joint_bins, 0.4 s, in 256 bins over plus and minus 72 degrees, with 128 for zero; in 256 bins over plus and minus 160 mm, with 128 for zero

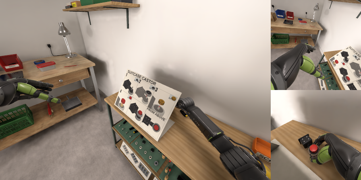R joints 46 30 -36 68 -144 46 -114, 699 -232 41, 33 54 -77, 85 -53 -1, 44, tips 15 16 125, 24 76 126, 6 75 126, -10 40 66, -21 39 60. L joints 38 73 1 136 67 -87 104, 428 288 349, 50 -56 -66, -74 -67 0, 96, tips 15 12 123, 21 -106 124, 4 -106 125, -13 -107 122, -28 -104 102. Torso joints 387. Base. Camera 111 -2 574, 83 -2 -56, -3 -100 0

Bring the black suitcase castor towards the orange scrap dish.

128 128 128 128 128 128 128 61 131 157 118 127 111 124 128 112 123 128 128 124 129 128 125 128 128 128 128 128 128 128 255 128 128 128 128 128 128 128 128 128 128 128 128 128 128 128 128 128 128 128
